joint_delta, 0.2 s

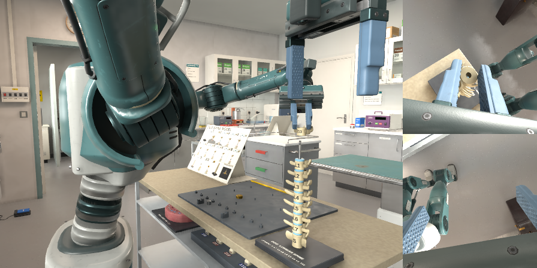R joints 28 121 2 118 -49 104 -155, 257 -384 1255, 0 0 -100, 0 -100 0, 110. L joints 95 11 -78 65 -49 86 -65, 460 -79 1188, -39 -59 -71, -83 55 0, 22. Torso joints 452. Base. Camera -1 -672 1233, 31 95 -10, 95 -31 -1

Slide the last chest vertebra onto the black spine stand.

R503496494507496496503500 L489497499521492486506497 T505 B500500500
